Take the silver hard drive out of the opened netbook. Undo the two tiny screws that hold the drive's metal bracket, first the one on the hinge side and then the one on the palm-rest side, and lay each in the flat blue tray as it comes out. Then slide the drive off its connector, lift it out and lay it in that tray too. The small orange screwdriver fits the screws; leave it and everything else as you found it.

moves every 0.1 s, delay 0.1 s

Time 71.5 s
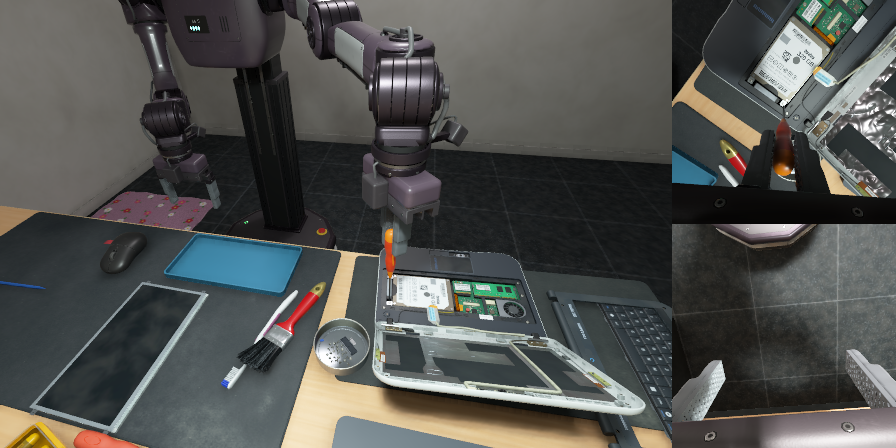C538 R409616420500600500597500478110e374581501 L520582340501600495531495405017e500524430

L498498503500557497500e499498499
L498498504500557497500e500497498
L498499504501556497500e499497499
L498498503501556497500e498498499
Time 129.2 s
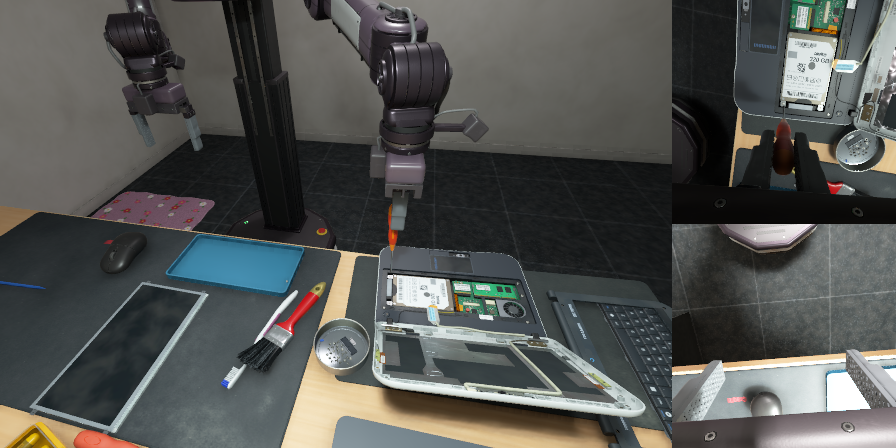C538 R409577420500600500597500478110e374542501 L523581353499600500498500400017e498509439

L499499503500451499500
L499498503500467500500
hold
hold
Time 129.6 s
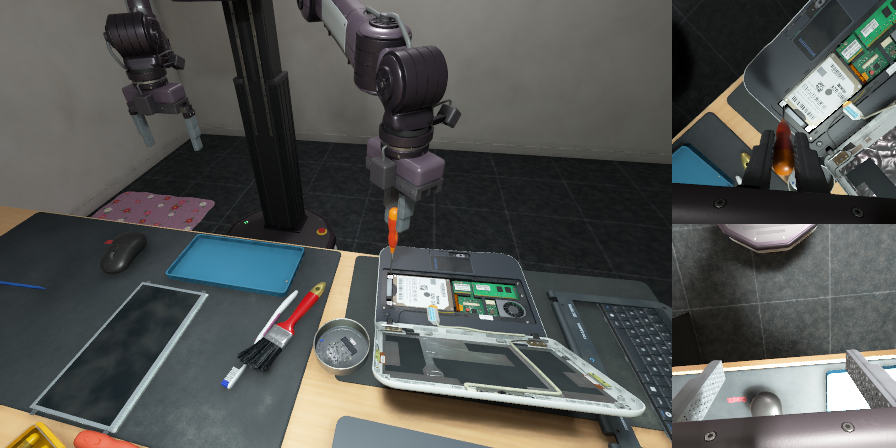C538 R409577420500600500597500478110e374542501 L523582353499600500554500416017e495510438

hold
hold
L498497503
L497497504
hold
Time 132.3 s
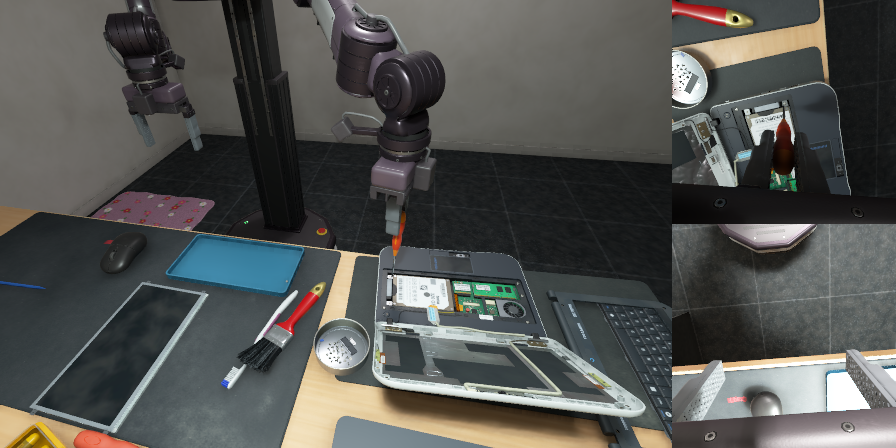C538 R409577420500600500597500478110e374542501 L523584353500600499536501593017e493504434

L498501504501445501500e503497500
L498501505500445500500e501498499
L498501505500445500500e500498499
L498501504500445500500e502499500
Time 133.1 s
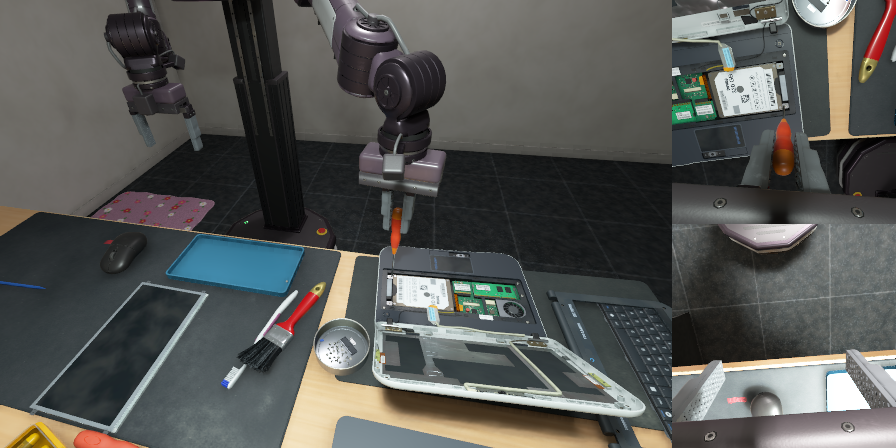C538 R409577420500600500597500478110e374542501 L523584353500600499404501527017e493504434

L498501505500445501500e501493497
L497501505500453501500e502492496
L497501505501475501500e502494498
L497501504501493501500
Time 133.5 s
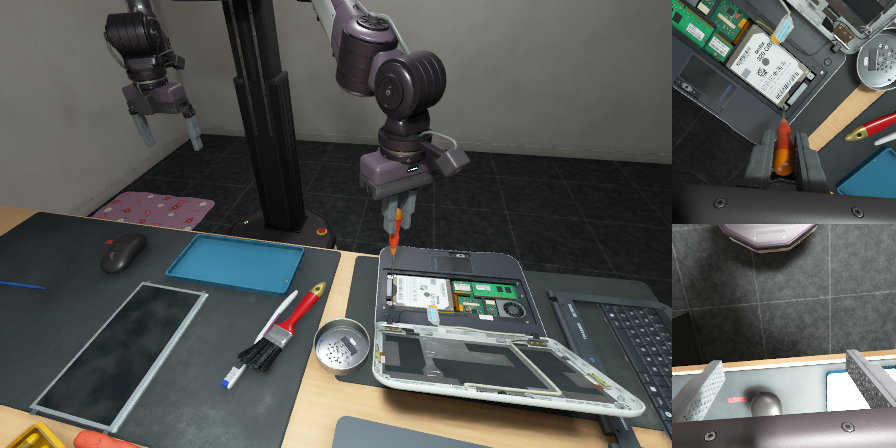C538 R409577420500600500597500478110e374542501 L523584353501600499413500451017e493501433

hold
hold
L497496505
L497493505500504501500
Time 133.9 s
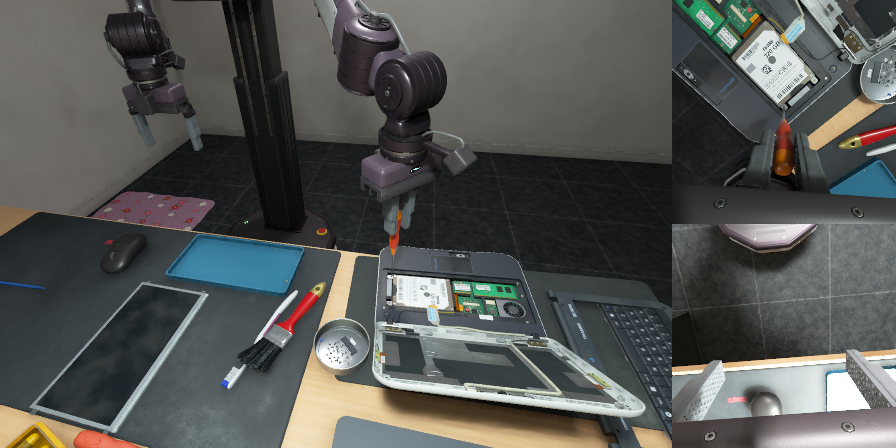C538 R409577420500600500597500478110e374542501 L523584353501600500416500445017e494500433

L497493504500524500500
L498495504500545499500
L498497504500555500500e504516511
L498498504500557500500e507514510
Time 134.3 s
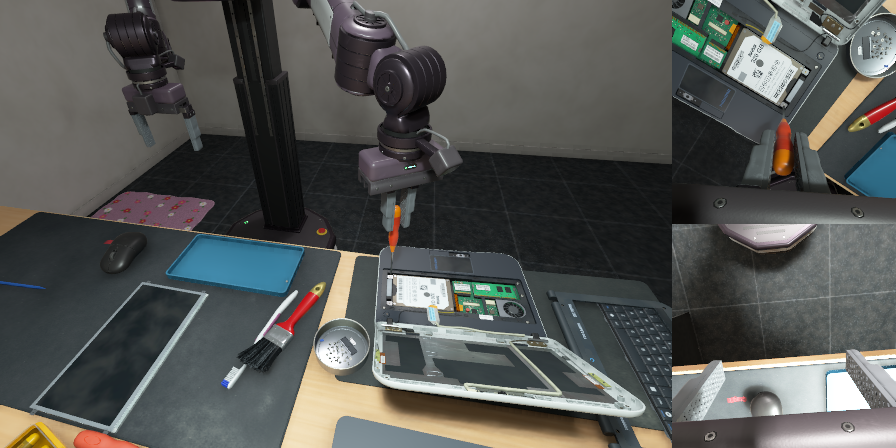C538 R409577420500600500597500478110e374542501 L523582353500600500402500478017e492505435

L499499504500557500500
L499498503500556500500
L499498503500556501500
L499498503500556501500
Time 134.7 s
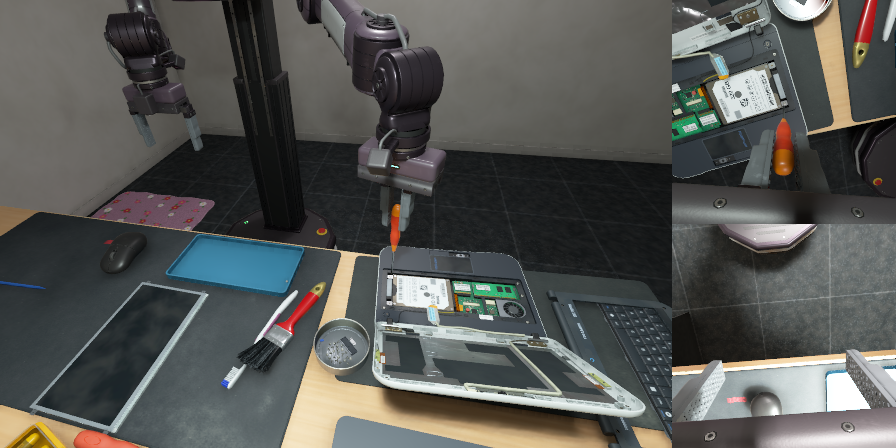C538 R409577420500600500597500478110e374542501 L523582353501600500420501561017e495511439

L499497503499556500500
L498498504500556500500
L499498504500556500500
L499497503500556501500
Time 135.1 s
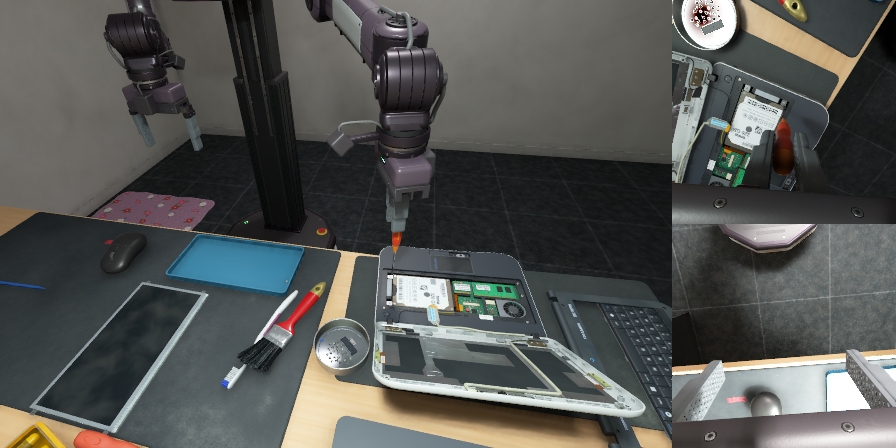C538 R409577420500600500597500478110e374542501 L523583353501600500494500600017e500508439

L499498503500556500500
L498497503500556500500e501489495
L498497503500556500500e499497498
L498498504500557500500e499499499
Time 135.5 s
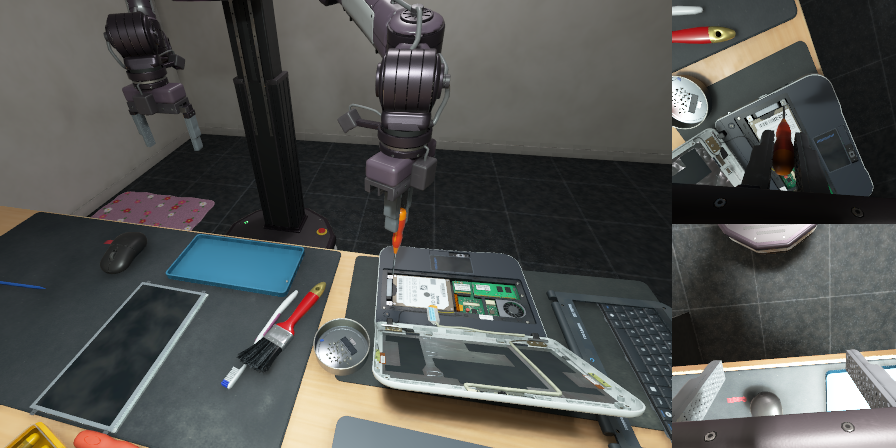C538 R409577420500600500597500478110e374542501 L523582353500600500572500569017e502502437

L499498504500557499500e499498499
L499498503500556499500e498498498
L498498503500556500500e498498498
L498498503500557500500e499497498
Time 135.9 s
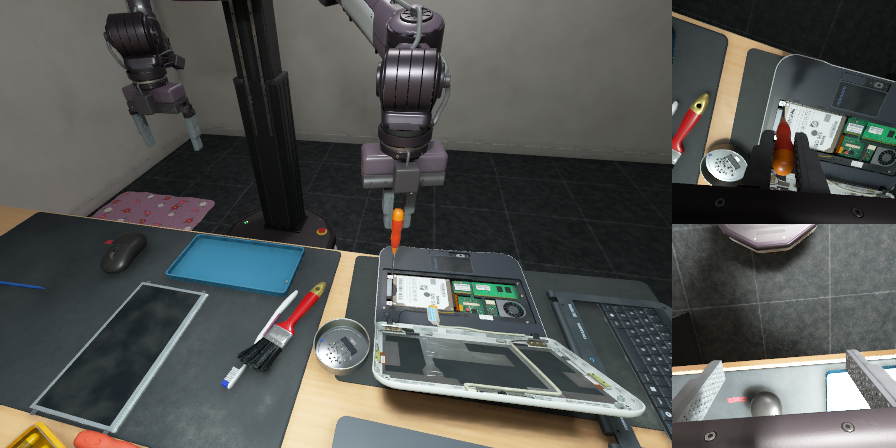C538 R409577420500600500597500478110e374542501 L523582353500600500600500491017e502502437

L499497503500557500500e498498498
L499497503500556500500e498497498
L498498503499556499500e499498498
L498498503499557499500e500498499
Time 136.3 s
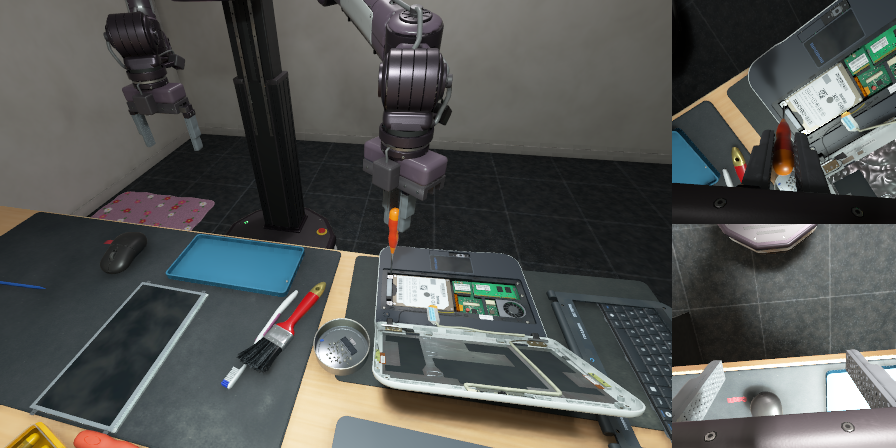C538 R409577420500600500597500478110e374542501 L523582353500600500558501418017e502502437

L498498503500557500500e498499499
L498497503500553500500e498497497
L498498504500533500500
hold
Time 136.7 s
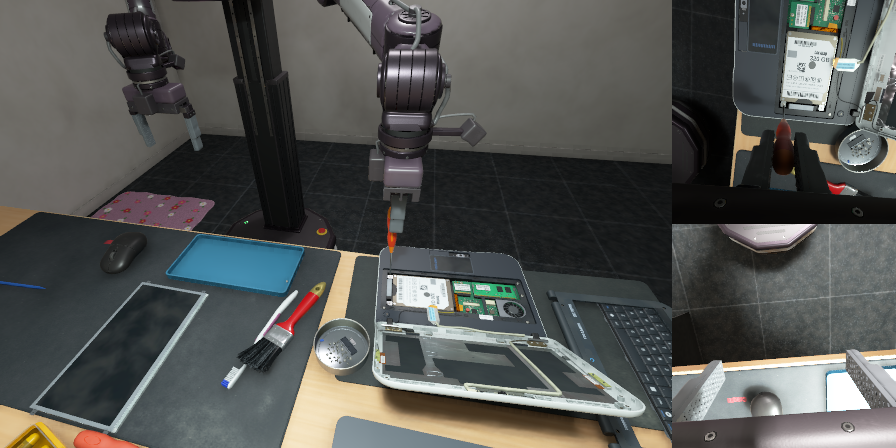C538 R409577420500600500597500478110e374542501 L523582353500600500477500403017e502502437

L498498503499502500500
L498497503
L498497504500500500500
hold
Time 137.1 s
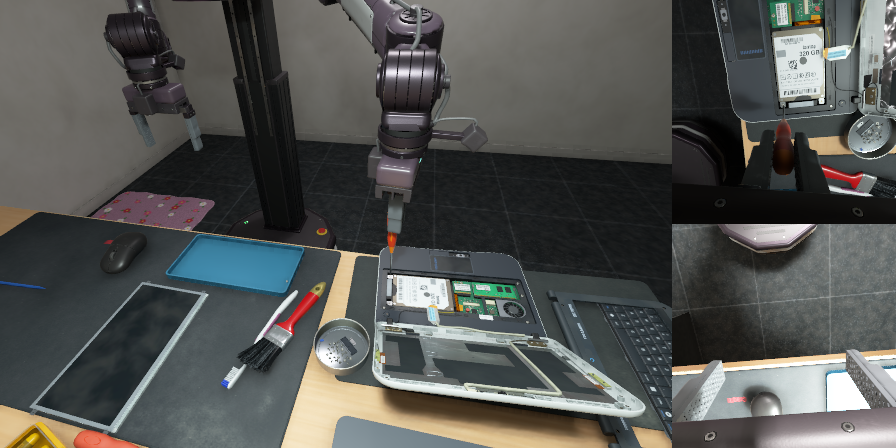C538 R409577420500600500597500478110e374542501 L523582353500600499467499406017e502502437

L498500504
L498501505
L498502505
L498502504
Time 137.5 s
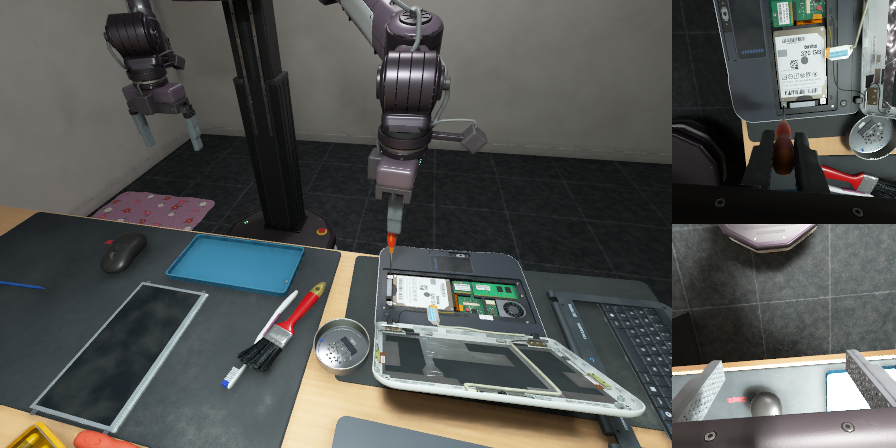C538 R409577420500600500597500478110e374542501 L523583353500600500467500405017e502502437

L498501504
hold
hold
hold
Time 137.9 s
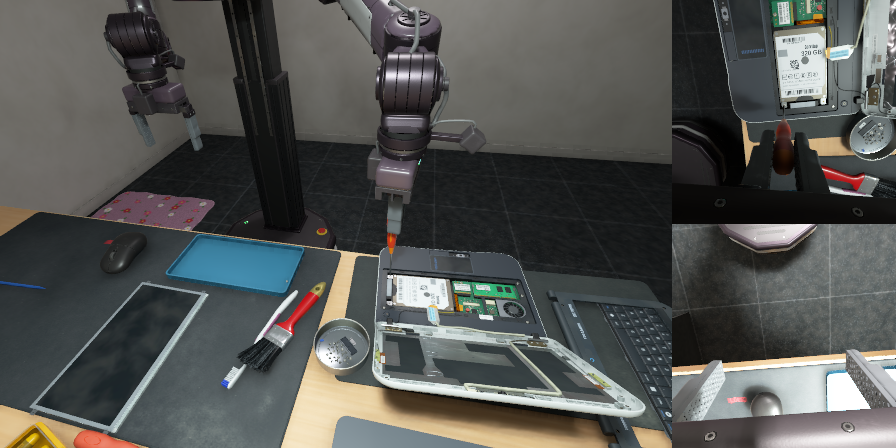C538 R409577420500600500597500478110e374542501 L523583353500600499467499405017e502502436

hold
L498501504500489500500e497505501
L498501504500477500500e496508502
L498501504500469500500e495509502
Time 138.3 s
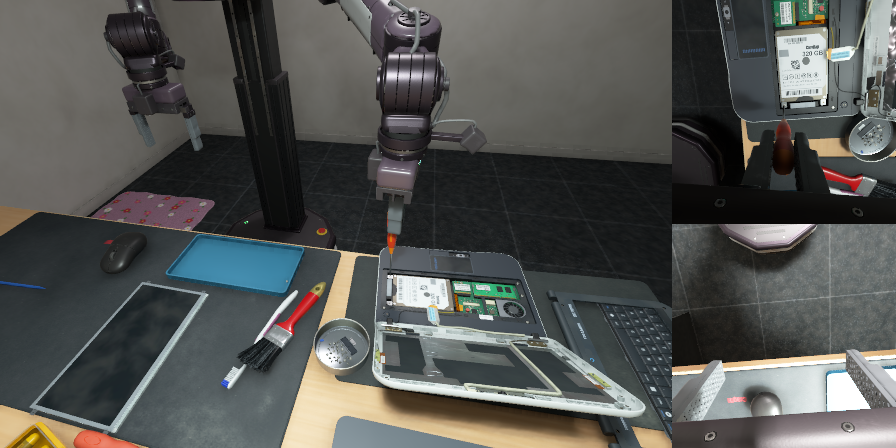C538 R409577420500600500597500478110e374542501 L523583353500600500474500404017e502503437

L499501504500465500500e494509502
L498501504500461500500
L498501504500459500500
L498501504500459500500
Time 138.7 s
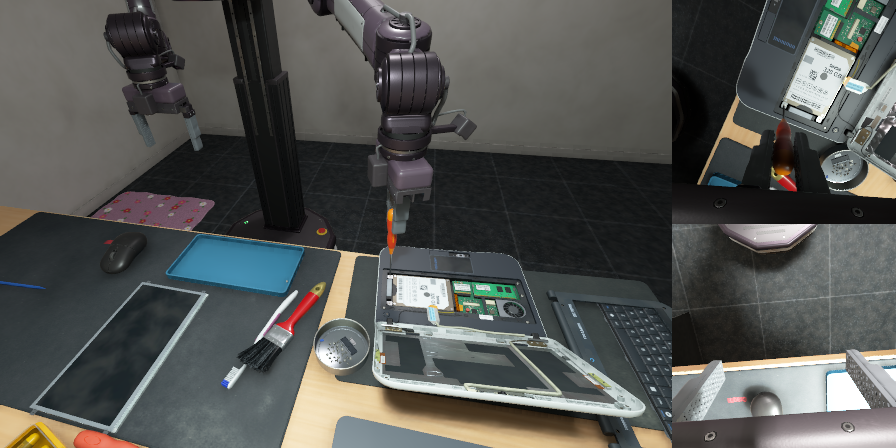C538 R409577420500600500597500478110e374542501 L523583353500600500524500403017e499508439

L499501503500462500500
L499501503500476500500
hold
hold
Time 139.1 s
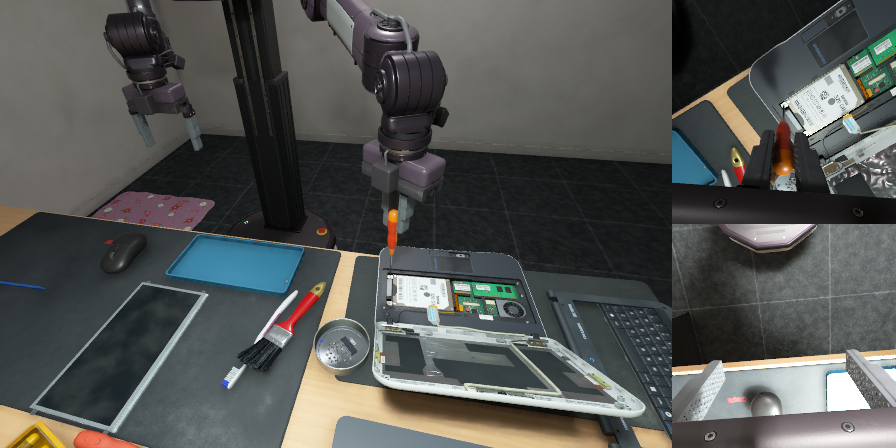C538 R409577420500600500597500478110e374542501 L523583353500600500569500427017e497509439

hold
L499501503500484500500
L499501503500468500500
L498501503500458499500
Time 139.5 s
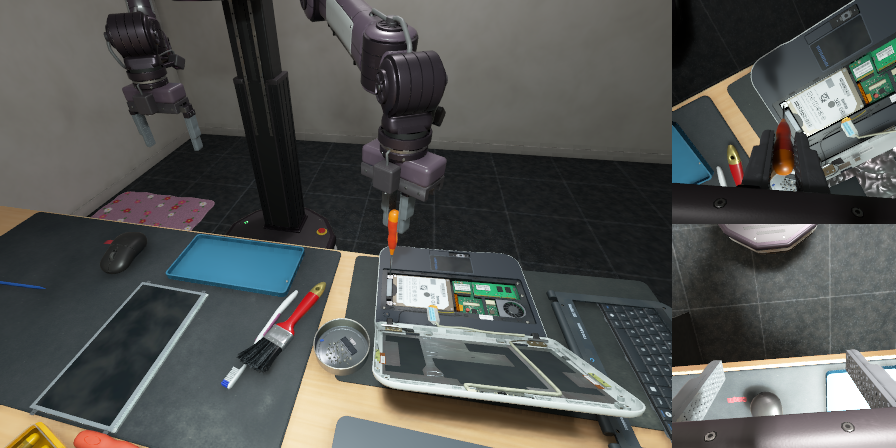C538 R409577420500600500597500478110e374542501 L523583353499600500576500435017e497509439

L498501503500452499500
L499501503500448500500
L499501503499445500500
L499501503499444500500
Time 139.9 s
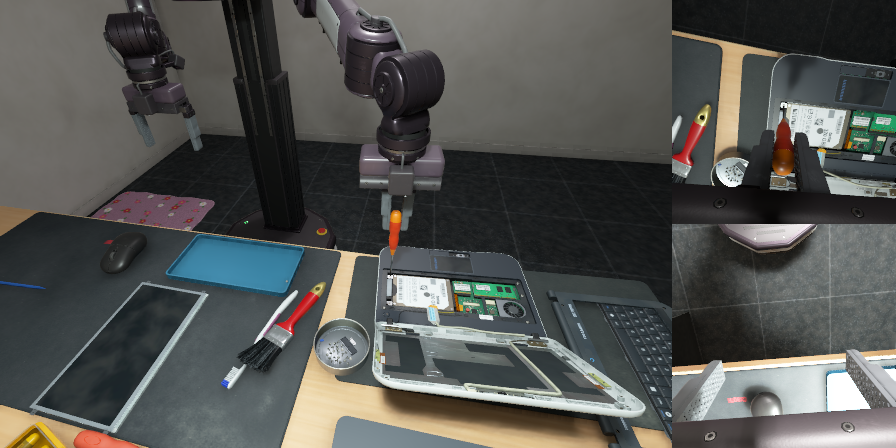C538 R409577420500600500597500478110e374542501 L523583353500600500600500498017e494507436

L499501503500448500500e500489494
L499501503500467500500
hold
hold
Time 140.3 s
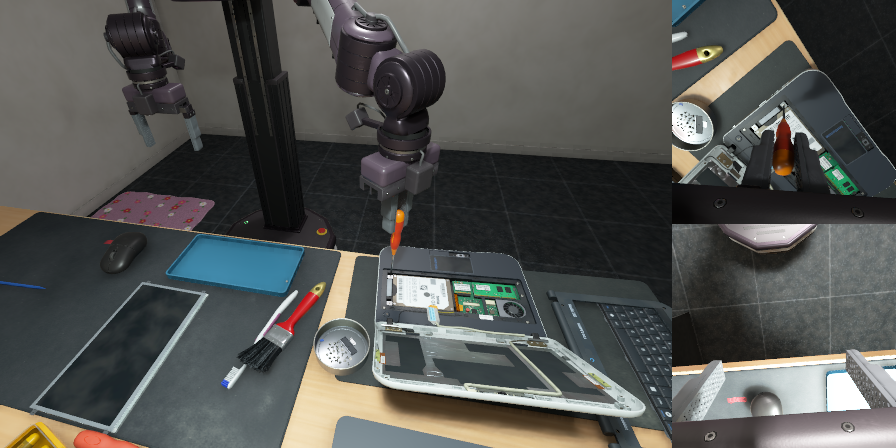C538 R409577420500600500597500478110e374542501 L523583353500600500578500563017e493503434

hold
L499501503500497499500
L499501503500483499500e501499500
L499501504499467500500e500501500
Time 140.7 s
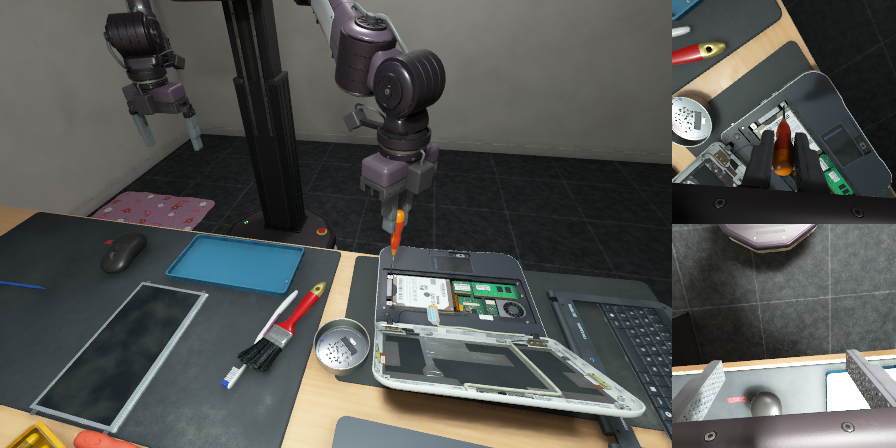C538 R409577420500600500597500478110e374542501 L522583353500600500576500565017e493503434

L499501504499455500500e500500500
L499501503500447500500e501499500
L499501503500444500500e502498499
L499501503500444500500e501498500
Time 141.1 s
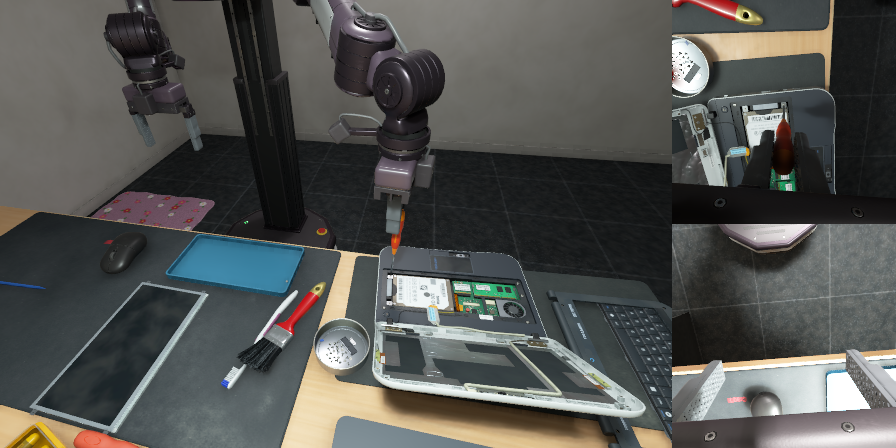C538 R409577420500600500597500478110e374542501 L522583353500600500523500597017e493503434

L499501503500444500500e501498500
L499501504500443500500e501499500
L499501504500443500500e500500500
L499501504500444499500e501499499
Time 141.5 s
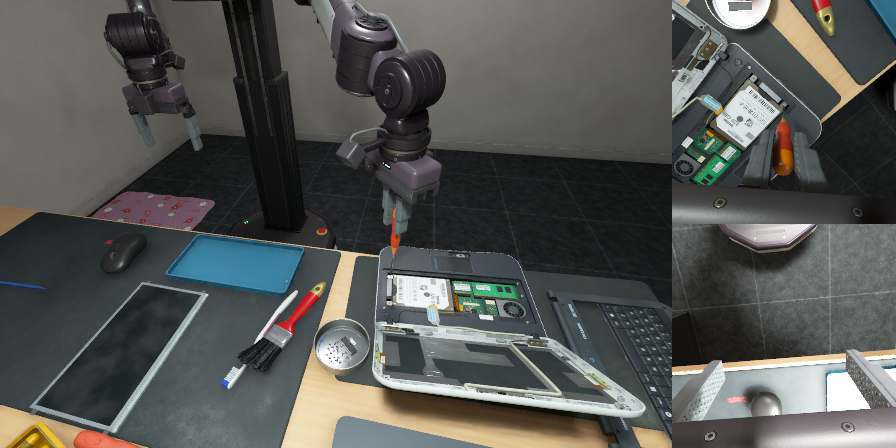C538 R409577420500600500597500478110e374542501 L522583353499600500442500582017e493503434

L499501504500444499500e501498499
L499501504500444500500e501498499
L499501504500444500500e502495498
L499501504500447500500e502491496
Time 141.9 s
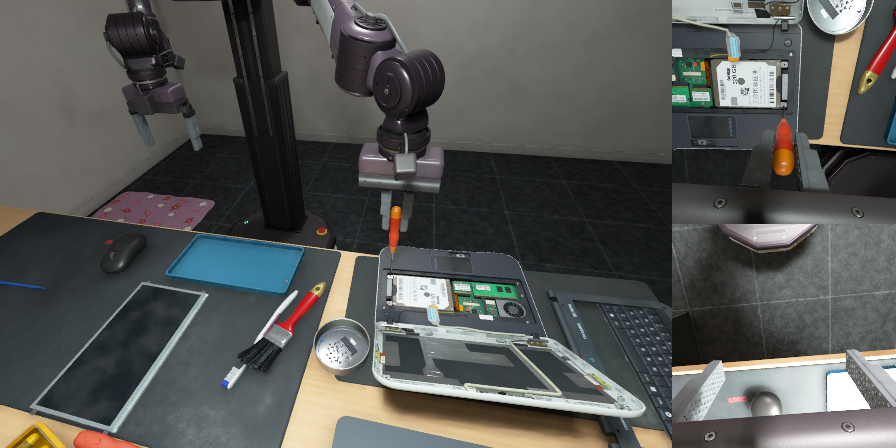C538 R409577420500600500597500478110e374542501 L522583353500600499401500511017e493503434

L499501504500467500500e502492497
L499501504500488500500e502497499
Le501499500
hold
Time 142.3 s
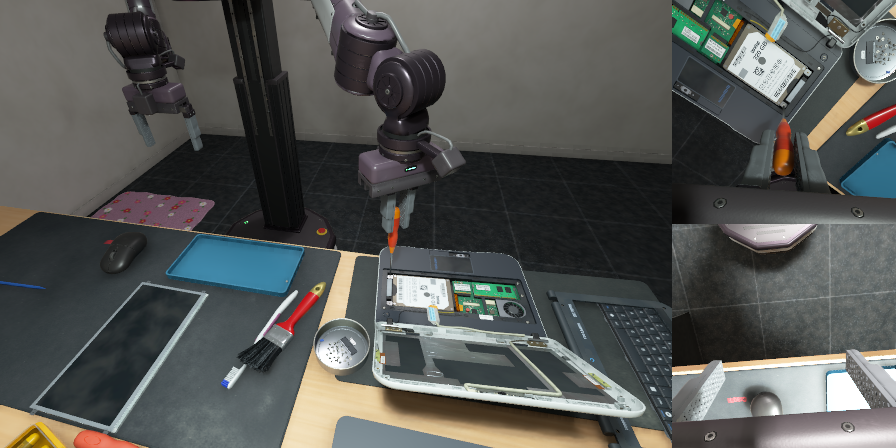C538 R409577420500600500597500478110e374542501 L523583353500600500408500462017e493501433

hold
L499497504
L498494504500504500500
L498494504500524500500
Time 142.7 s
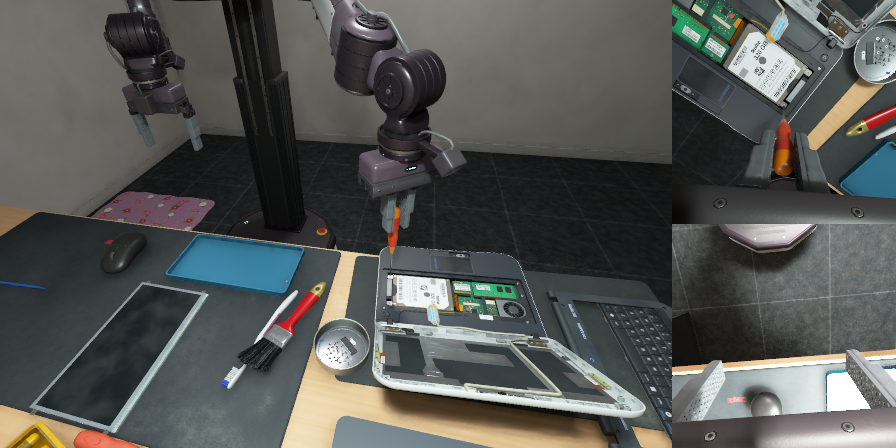C538 R409577420500600500597500478110e374542501 L523583353500600500408500461017e493502433

L498496504500545499500
L498497505500555499500
L498497504500557500500
L499498503500556500500
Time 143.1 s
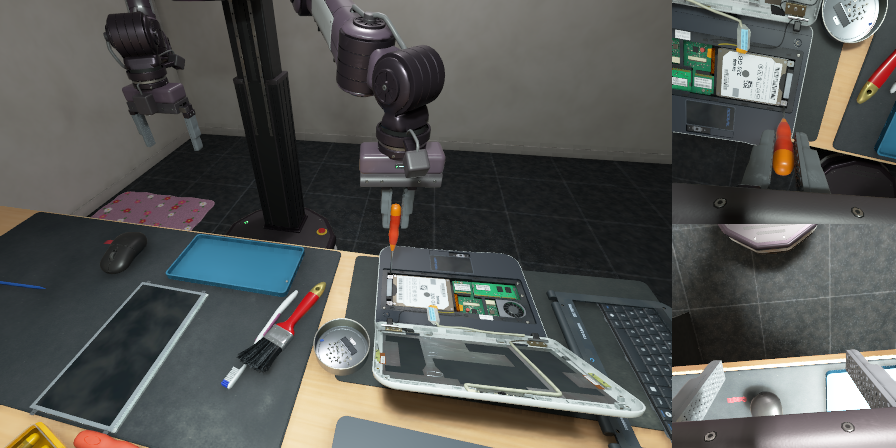C538 R409577420500600500597500478110e374542501 L522582353501600500402501518017e492508437

L500499503500556500500
L499499503500556501500
L499498503500556501500
L499498503500556500500e513490498
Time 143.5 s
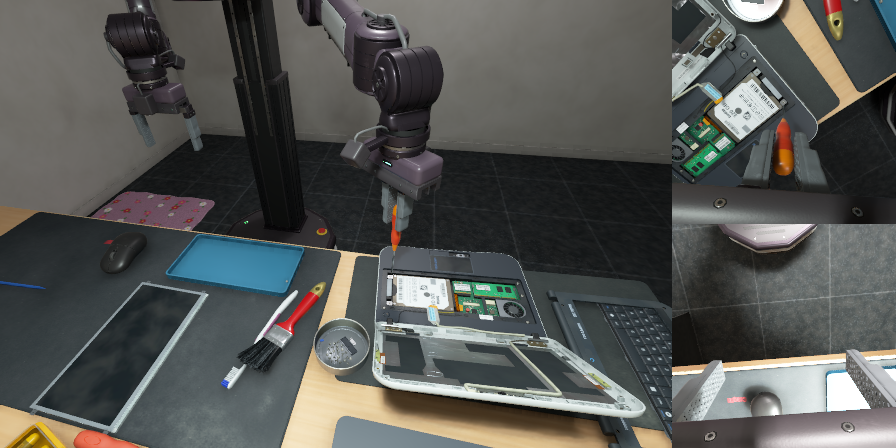C538 R409577420500600500597500478110e374542501 L523582354500600500450500586017e496511440

L499498503500556500500
L498497503500556501500
L498497503500557501500
L499498503500556500500
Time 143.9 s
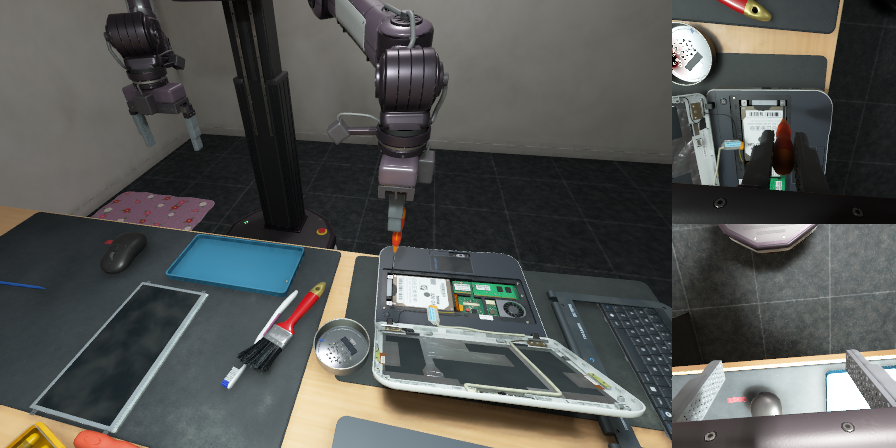C538 R409577420500600500597500478110e374542501 L523582354500600500533500594017e501507439

L499498503500556500500e503485494
L499497504500556500500e501493497
L498497504500557500500e499498499
L498497503500557500500e498498499
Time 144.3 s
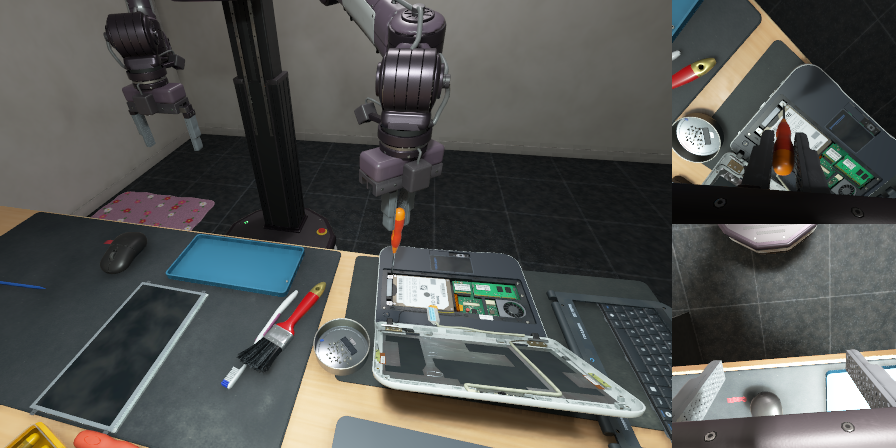C538 R409577420500600500597500478110e374542501 L523582354500600500593500536017e503502437

L498498503500556500500e498499499
L498498503500556499500e499499499
L499498503499557499500e499498498
L499498503499557500500e499497498
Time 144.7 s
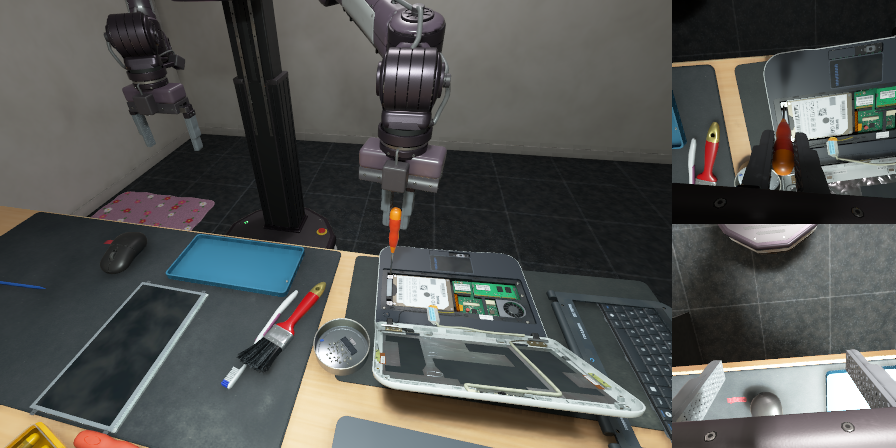C538 R409577420500600500597500478110e374542501 L523582354500600500588500453017e502503437

L498498503500557500500e498498498
L498498503500556500500e498499498
L498497502500557499500e498497498
L498498503500557499500e499496498
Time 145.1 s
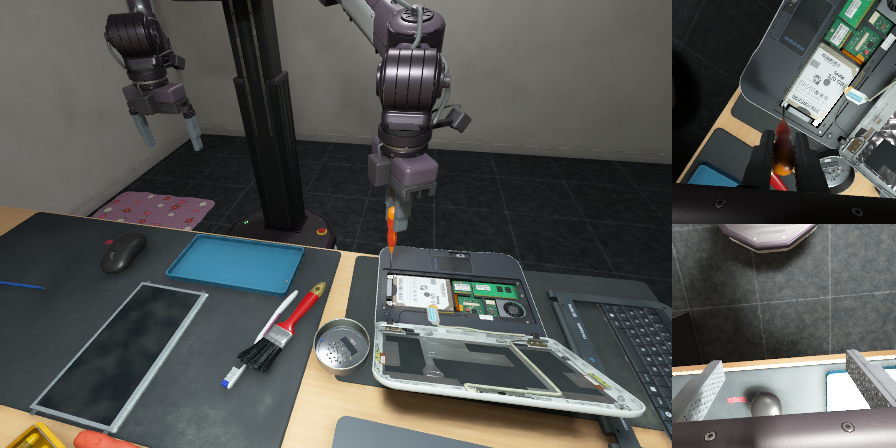C538 R409577420500600500597500478110e374542501 L523582353500600500521500402017e502502437

L498498503500557500500e499498499
L499498503500557500500e499499499
L498497503499557500500e500497499
L498497504499557500500e500496497
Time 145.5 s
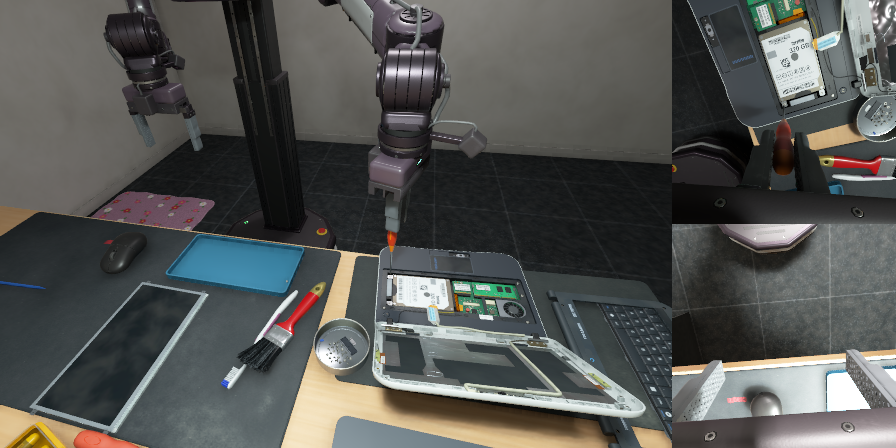C538 R409577420500600500597500478110e374542501 L523582353500600500439500421017e502502437

L498498504500552500500e499494497
L498498504500532500500e499494496
L498497503500512500500e499496497
hold
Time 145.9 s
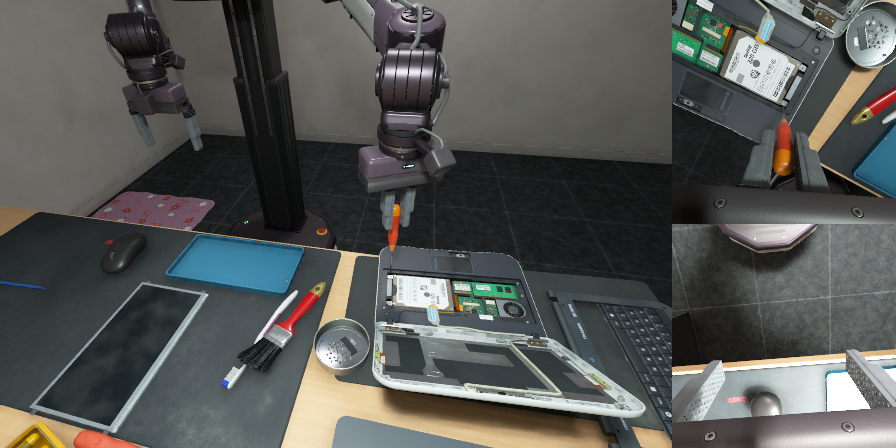C538 R409577420500600500597500478110e374542501 L523582353500600500402500479017e503501436

hold
L498500504
L498502503
L498502503e496502499
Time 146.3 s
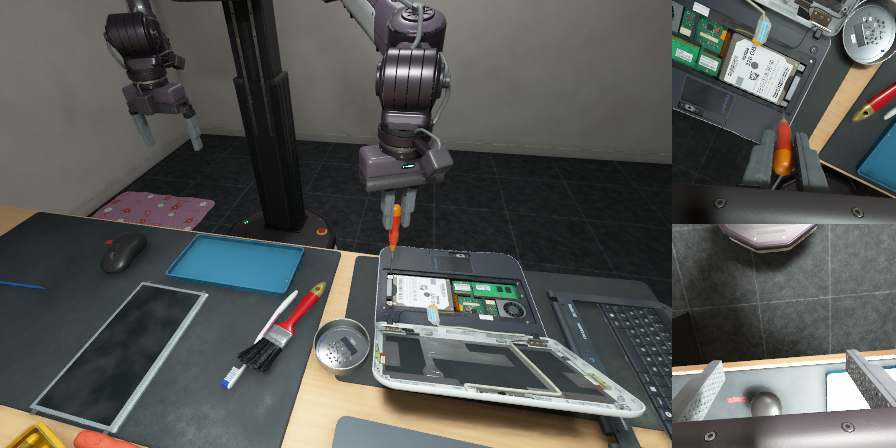C538 R409577420500600500597500478110e374542501 L523583353500600500402500481017e502501436

L497501503
hold
L498501504
hold
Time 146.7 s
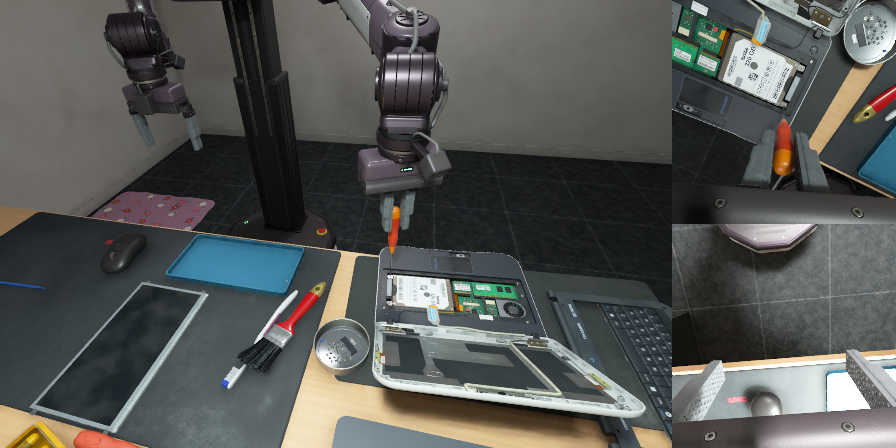C538 R409577420500600500597500478110e374542501 L522583353500600500402500481017e501502436

hold
hold
hold
hold
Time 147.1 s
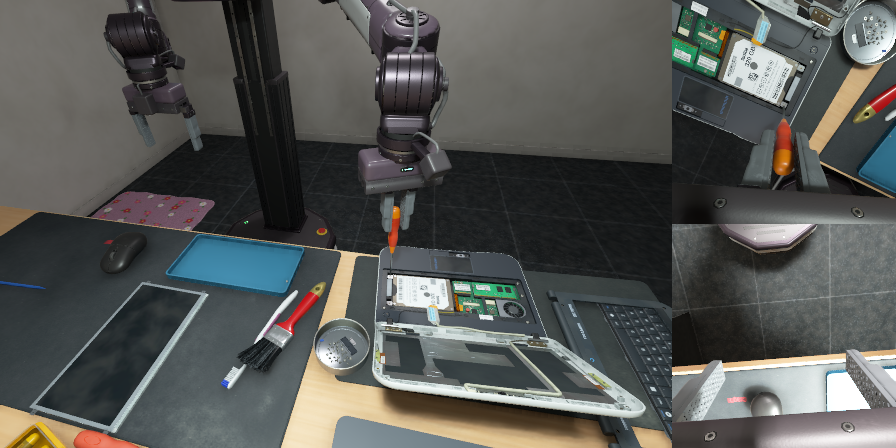C538 R409577420500600500597500478110e374542501 L523583353500600500402500481017e502502436

hold
L498501504500489500500
L498501504500477500500
L498501504500469500500
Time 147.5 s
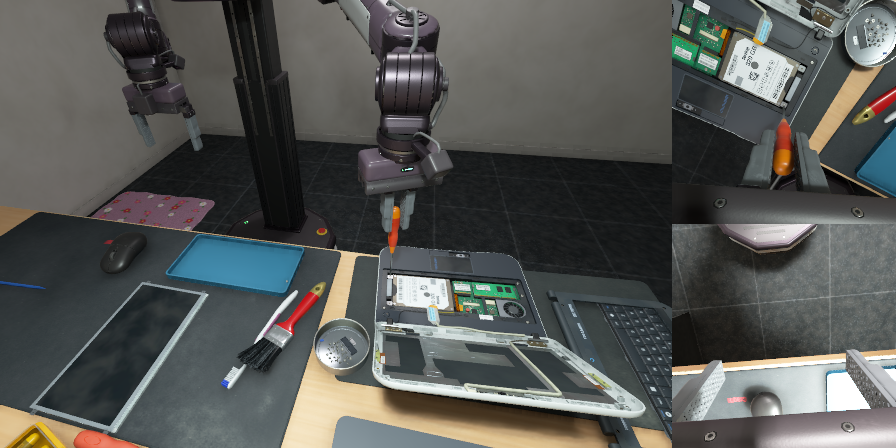C538 R409577420500600500597500478110e374542501 L522583353500600500403500475017e501502436

L499501504499465500500
L499501504499461500500
L499501504500458500500e491509502
L498501503500456500500
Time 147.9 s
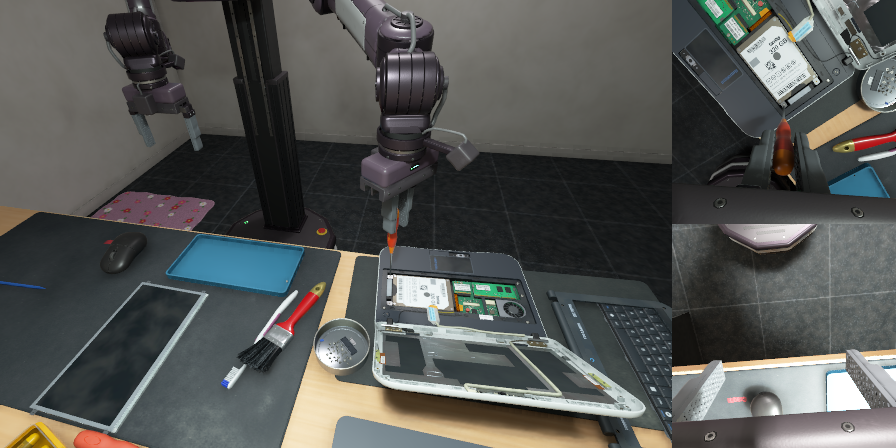C538 R409577420500600500597500478110e374542501 L523583353500600500428500431017e500507438

R499500501 L498501504500455500500
L499501504499453501500
L499501504499450501500
L498501503500447500500
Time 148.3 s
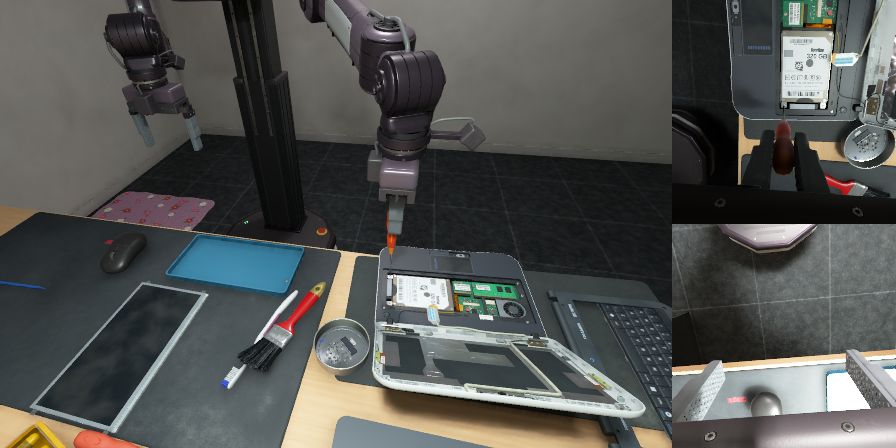C538 R409577420500600500597500478110e374542501 L523583353500600500487500401017e496510439

L498501503500445500500e492483487
L499501503500445500500
L499501503500445500500e500482490
L499501503500445500500e501491496
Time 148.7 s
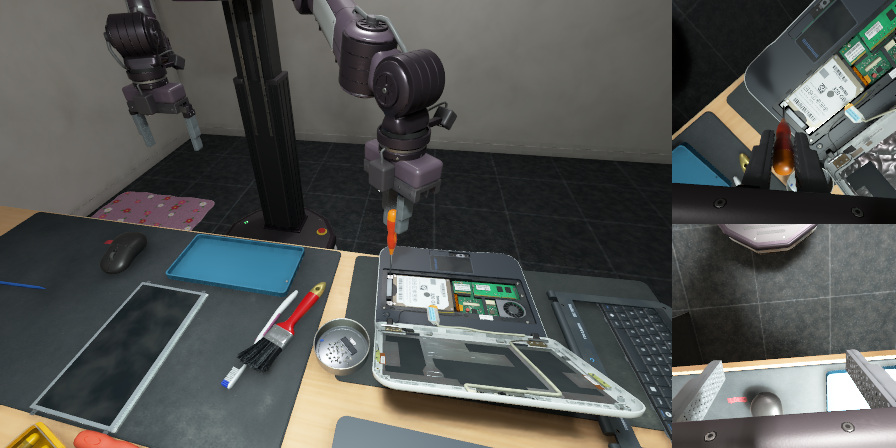C538 R409577420500600500597500478110e374542501 L523583353500600500563500422017e493505435

L499501504499445501500e501496498
L499501504499445500500e501498498
L499501503500444500500e501498499
L499501503500444500500e501498500
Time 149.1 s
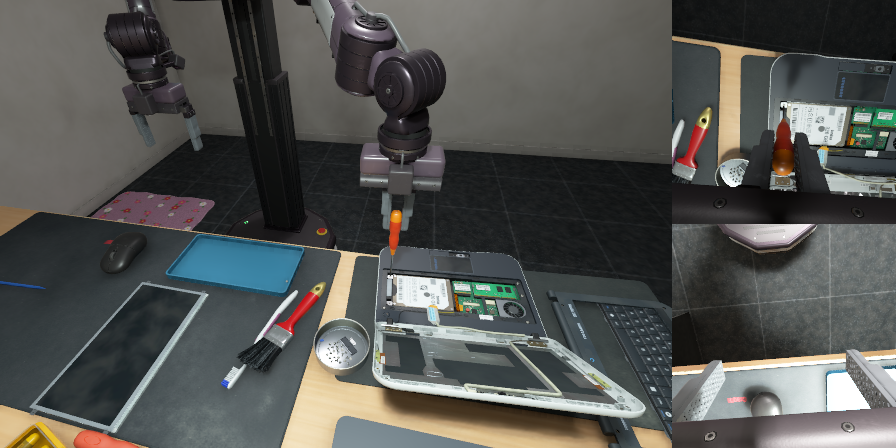C538 R409577420500600500597500478110e374542501 L523583353500600500600500494017e493503434

L499501504499445500500e501499499
L499501504499445500500e500500500
L499501503500445500500e501500500
L499501503500445500500e501498499
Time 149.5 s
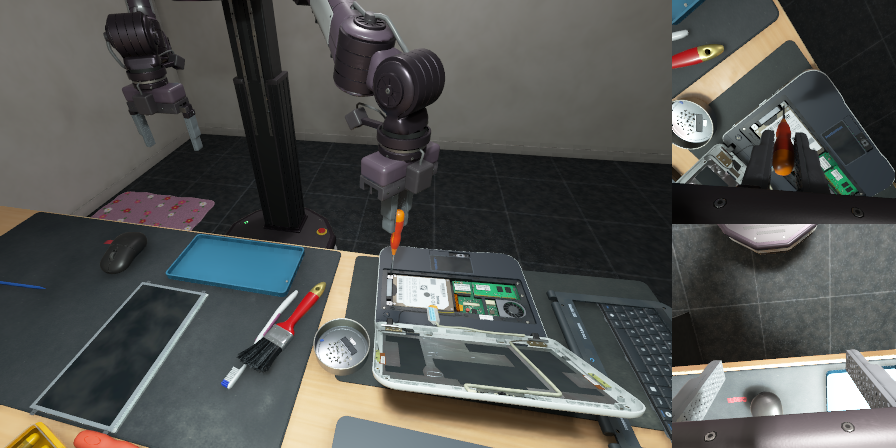C538 R409577420500600500597500478110e374542501 L522583353500600500572501569017e492503434

L499501503500445500500e501497499
L499501503500445500500e501499501
L499501504500444500500e501500500
L499501504500444500500e501498499
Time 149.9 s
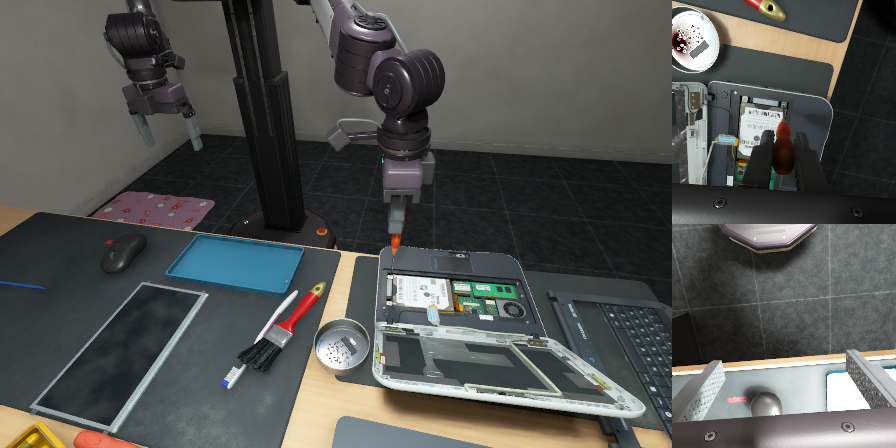C538 R409577420500600500597500478110e374542501 L522583353500600500498500600017e493503434

L499501504500445500500e501497499
L499501504500445500500e501499500
L499501504500445500500e501499500
L499501504500445500500e501498499
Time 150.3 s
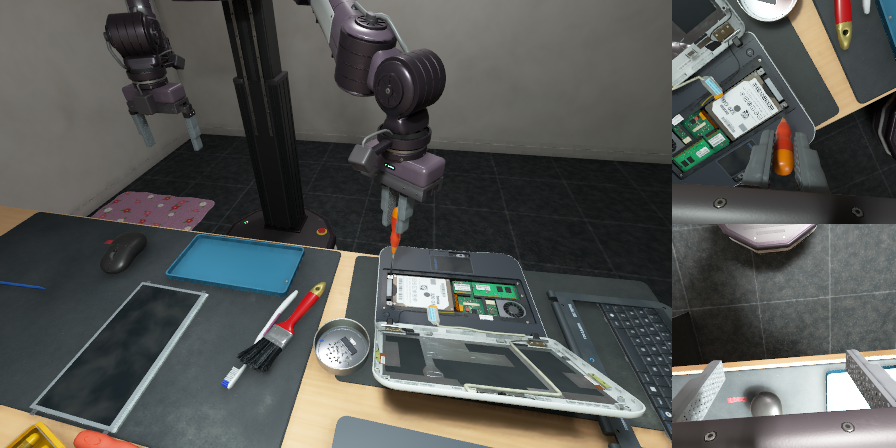C538 R409577420500600500597500478110e374542501 L522583353500600499425500566017e493503434

L499501504500445500500e502497499
L499501503500445500500e502494498
L499501503500448500500e502493497
L499501504500467500500
